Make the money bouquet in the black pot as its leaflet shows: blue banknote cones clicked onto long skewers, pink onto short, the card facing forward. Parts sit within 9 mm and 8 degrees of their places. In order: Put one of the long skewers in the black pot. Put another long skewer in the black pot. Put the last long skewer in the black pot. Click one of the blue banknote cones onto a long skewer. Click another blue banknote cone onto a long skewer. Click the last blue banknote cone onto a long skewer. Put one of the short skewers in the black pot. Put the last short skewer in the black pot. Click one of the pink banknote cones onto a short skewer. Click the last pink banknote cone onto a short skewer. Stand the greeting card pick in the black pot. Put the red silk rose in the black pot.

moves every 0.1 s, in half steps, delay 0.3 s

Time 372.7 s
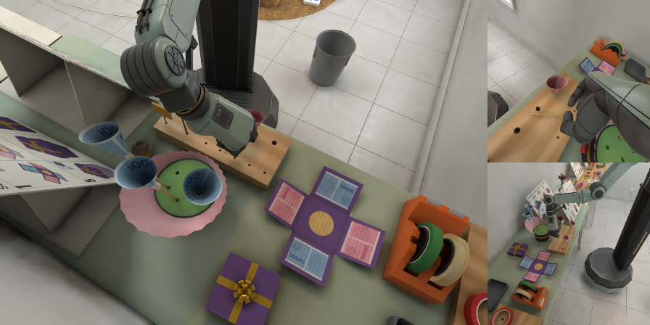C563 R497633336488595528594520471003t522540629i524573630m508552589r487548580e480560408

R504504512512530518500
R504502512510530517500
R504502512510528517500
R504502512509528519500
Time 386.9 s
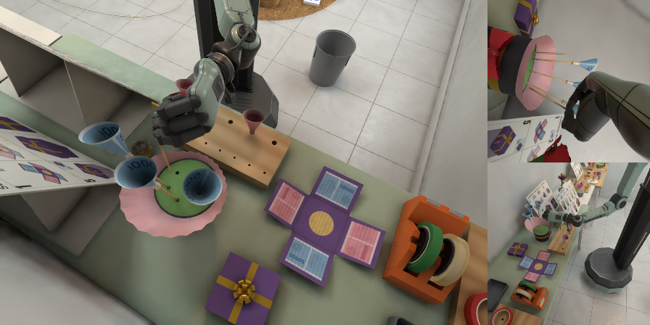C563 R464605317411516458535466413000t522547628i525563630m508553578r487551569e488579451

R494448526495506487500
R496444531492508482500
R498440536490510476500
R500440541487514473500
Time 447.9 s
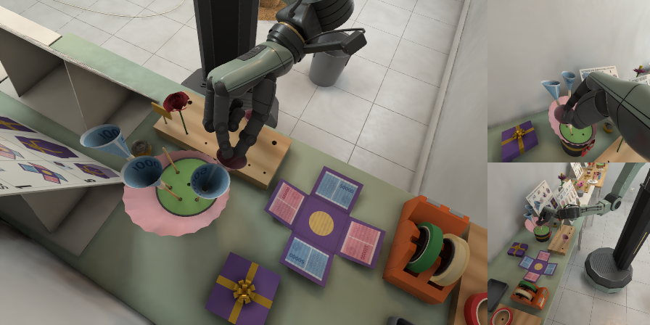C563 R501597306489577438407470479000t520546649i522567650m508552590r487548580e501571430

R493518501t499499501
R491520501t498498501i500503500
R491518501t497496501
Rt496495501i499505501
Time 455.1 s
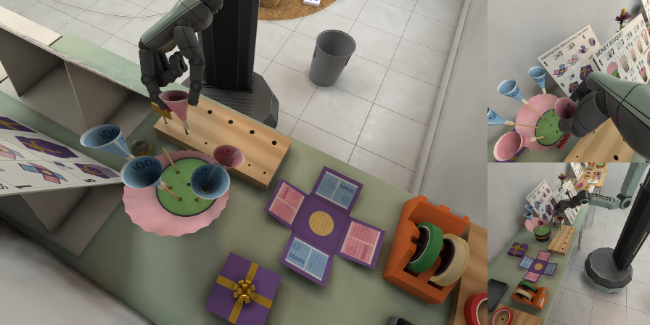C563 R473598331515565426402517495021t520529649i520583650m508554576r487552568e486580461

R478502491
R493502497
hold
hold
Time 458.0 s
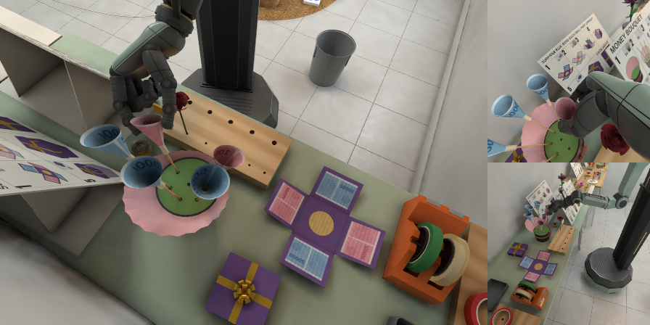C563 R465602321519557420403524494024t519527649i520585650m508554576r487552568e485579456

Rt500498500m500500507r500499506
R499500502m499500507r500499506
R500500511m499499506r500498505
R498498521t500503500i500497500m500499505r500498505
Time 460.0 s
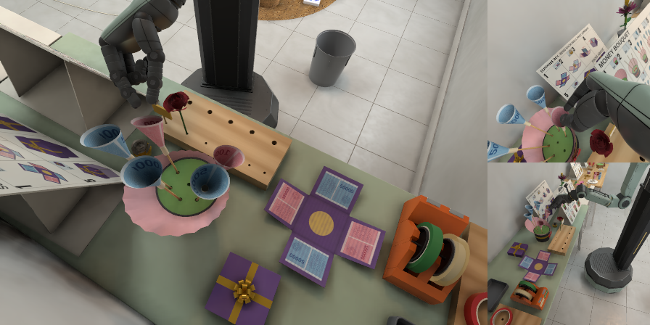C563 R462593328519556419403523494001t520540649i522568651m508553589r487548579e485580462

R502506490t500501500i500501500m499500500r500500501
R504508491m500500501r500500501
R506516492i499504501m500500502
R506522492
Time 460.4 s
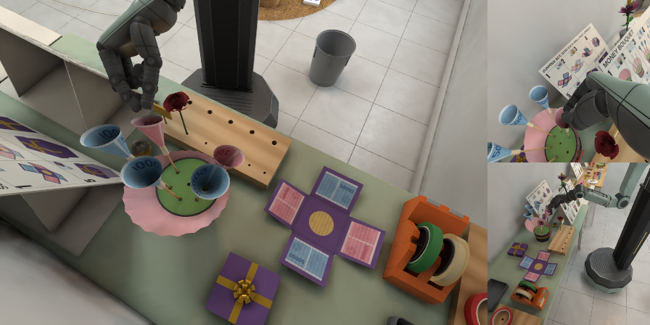C563 R462593325519556419403523494000t520546647i522563649m508553588r487548579e485580459

R508524492
R508522492
R507520494
R507518494t499500500
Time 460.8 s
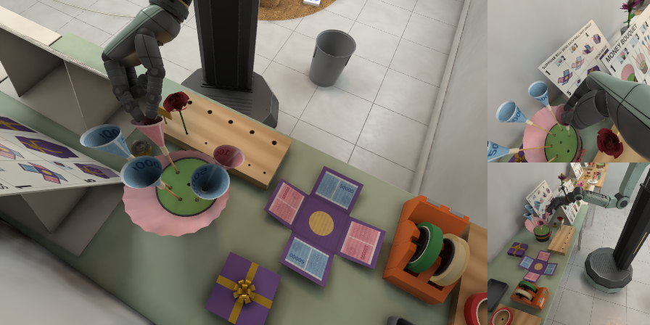C563 R463597323519556419403523494000t520545649i522567650m508553590r487548580e485580458

R507522494502500501500
R508522492t498497501i500503501
R507520494i499504501
Rt497495501
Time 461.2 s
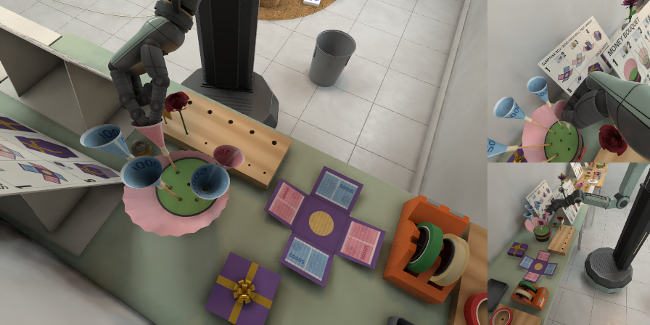C563 R464601322518556419403523494000t521548648i522565650m508553590r487548580e485580457

Ri499505501
Rt496494501
Rt496493501i499506501
Rt496492502i499507501
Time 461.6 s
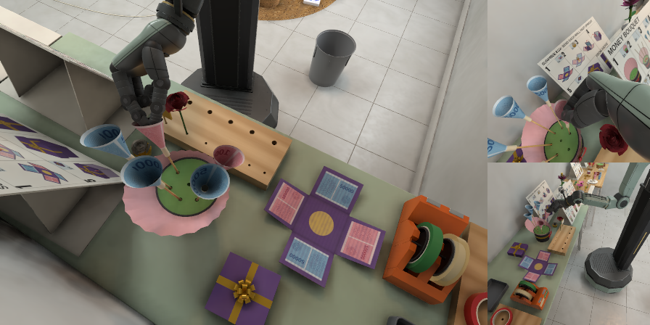C563 R464601322518556419403522494000t521548648i522564650m508553590r487548580e485579457

R504516495t495489502i498509501
R501500498t495488502i498511502
R497484503t495487502
R493468506t496486503i497511503
R492456510t498487503i498510503
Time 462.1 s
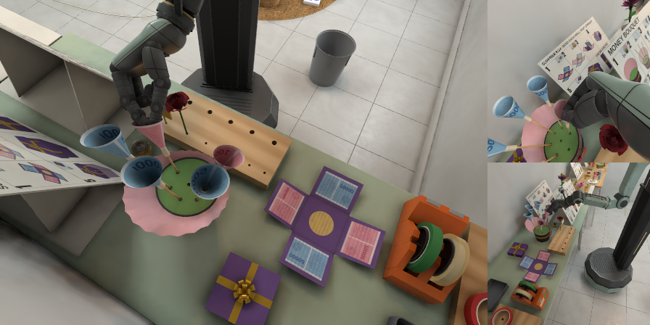C563 R464601322518556419403522494000t521549647i523564649m508553590r487548580e485579457

R491456511t502503499i500498499r500500499
R490464509t503506499i501495499r500500499
R494480504t503507499i501495499r499500500
Rr500500501
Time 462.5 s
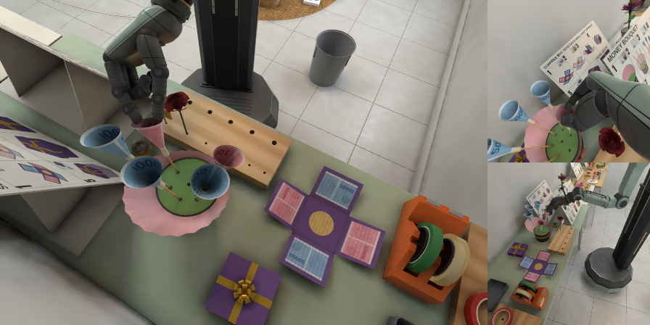C563 R463595323518557420403523494009t516536650i520575652m508553590r487548580e485580457

hold
hold
hold
Rt500494501i500508502m500500505
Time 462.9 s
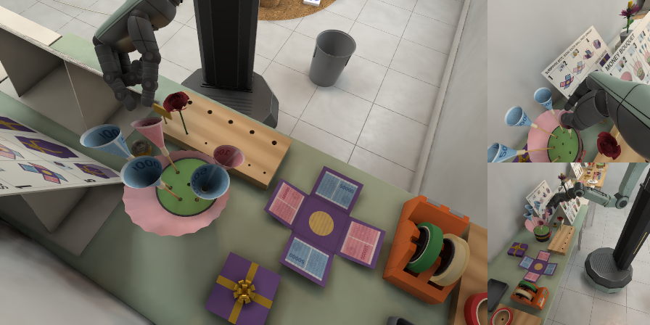C563 R462590324518557420403523494000t519543649i522570650m508553590r486548580e485580456

Rt499477503i501526503m499506526
Rt500458502i502542501m498533551
Rt500453497i507541497m497560550
Rt501466495i507529495m501563529
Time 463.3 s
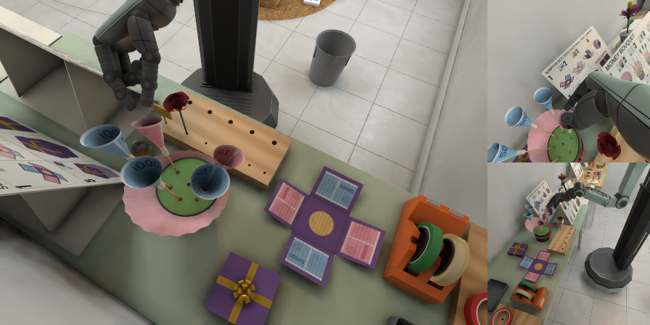C563 R462590324518557420403523494001t519542649i522572651m508552591r487548580e485579456

Ri506515497m503540508
Ri503506499m503518501
Rm501506500
hold
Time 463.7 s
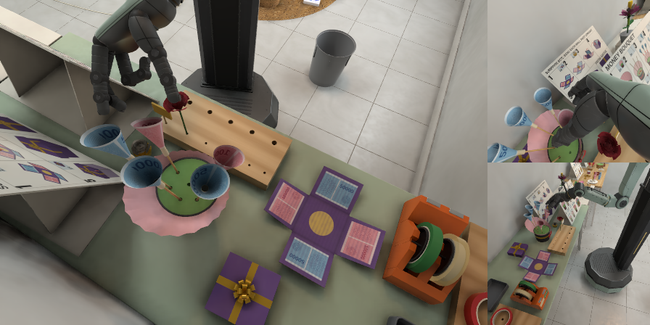C563 R462590324518557420403523494102t519493649i528619650m505608649r487548580e485579457

Rt500507502i500498501m500499500
R499498502502498501500t500511502i500496501m500495500
R498498504505496504500t500513501i500492501m500492500
R498498506506492507500t500511500i500491500m500490500
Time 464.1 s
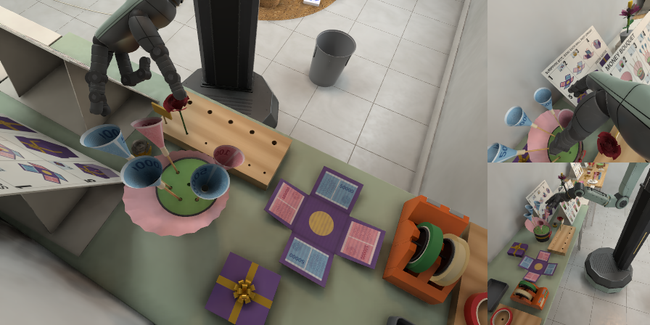C563 R462590324518557420403523494115t520487647i530625649m508626650r487548580e485579457

R500498506506490507500t500509500i500490500m500489500
R499498508508490508500t500509500i500491500m500489500
R498498510511488509500t500510500i500490500m500489500
R498498510511486509500t500511500i500490500m500490500
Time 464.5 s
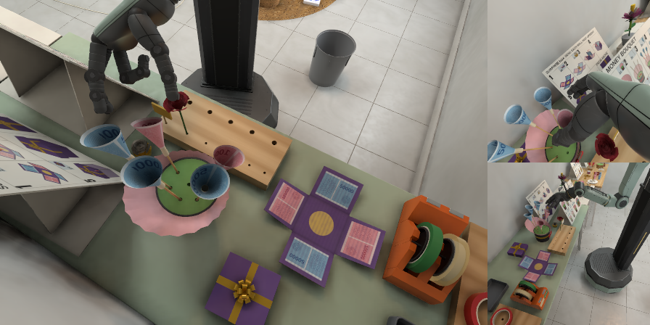C563 R462590325520559422403521491097t520501649i530616651m508617650r487548580e484580457

R498496510511486511500t500510500i501491500m500490500
R498498510513486512500t500509500i501491500m500489500
R498498510513486512500t500508500i500490500m500489500
R500498511511486511500t500508500i500489500m500489500
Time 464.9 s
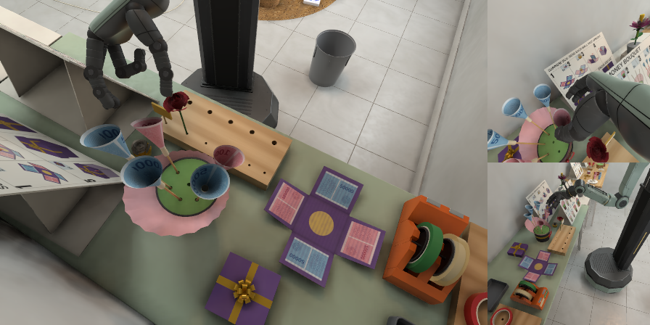C563 R462589327522566428403515483071t520513649i530603650m508603650r487548580e484580457

R500498511511486511500t500509500i500489500m500489500
R498498510513486512500t500510500i500489500m500489500
R498496510513486512500t500510500i500490500m500489500
R498496510511486511500t500510500m500494500
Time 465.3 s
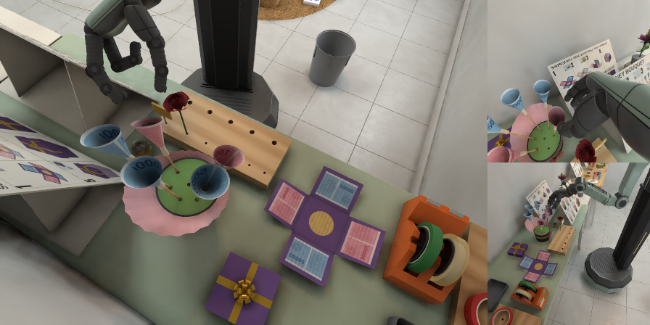C563 R461589330523574437404508474047t520524649i531591651m508589650r487548580e484579457

R498498510513486510500t500505499i500493499m500494499
R500498511513486510500i500497499m500499499
R501498509511484511500t500508497i499494498m500495498r500500498
R501498509511484511500t499500500i500499500m500499500r500500499
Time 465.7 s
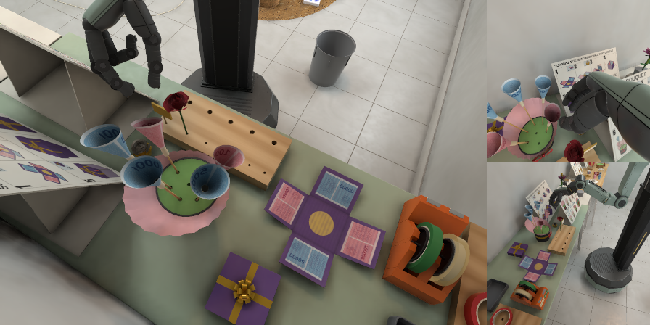C563 R461589333523582447407503464022t520536649i531578651m508576650r487548580e483579456

R500498511513486512500t499500500
R498498510513486512500t501512496i499494498m500495498r500500498
R500500511513486512500t500498501i500500501m500500501r500500501
R501504509511486511500t501501500i500499500m500499500r500500501
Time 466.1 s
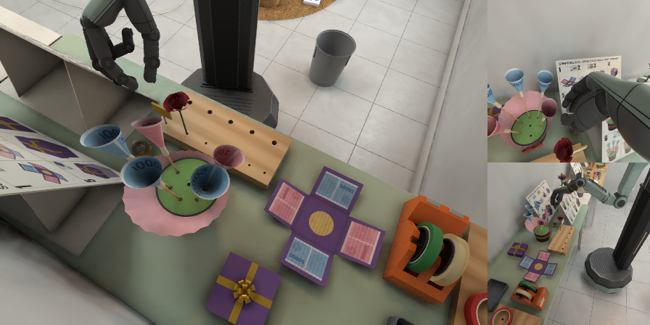C563 R461589335521588457411499453011t520542647i530572649m508572649r487548579e483579454

R501506509511486511500t501509497i499495498m500495498r500500498
R500508511513486510500t500497501i500501500m500501500r500500501
R500512511513486510500r500500501
R500516511513486512500m500505502
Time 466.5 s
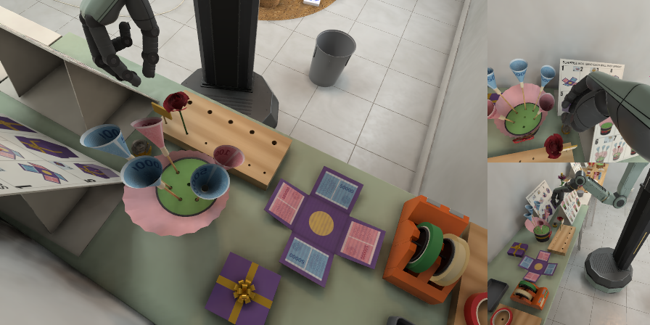C563 R461589338517593467417496444009t520543648i530571650m508571649r487548579e483579453

R500518511511484511500
R501520509511484511500
R500524511513486512500
R500528511513486512500
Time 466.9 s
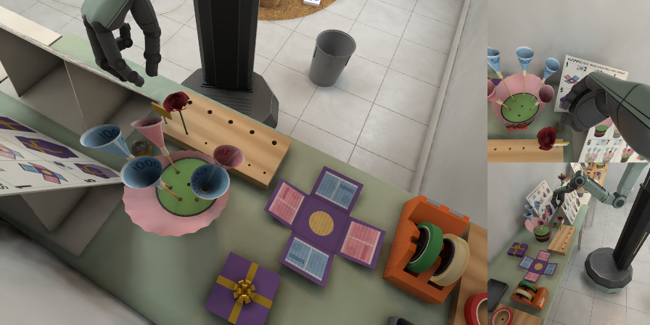C563 R460592341512597478424495435012t520541648i530572650m508572649r487548580e483579452

R500530511511486511500
R502532512511486511500
R502536512511486511500
R501540509511486509500
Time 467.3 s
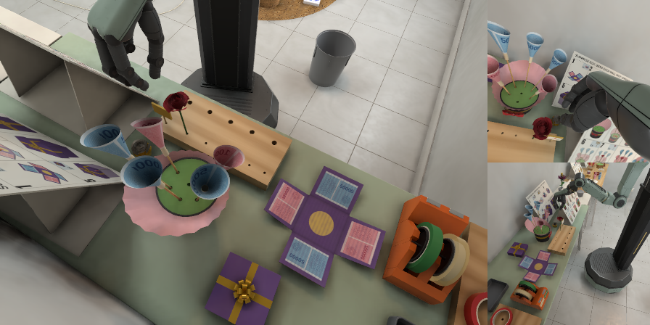C563 R460598344505599488433495426013t520540648i530572650m508573650r487548580e483579453

R501540509511486509500
R501540509511488511500
R501538509509488510500
R501536509508490508500
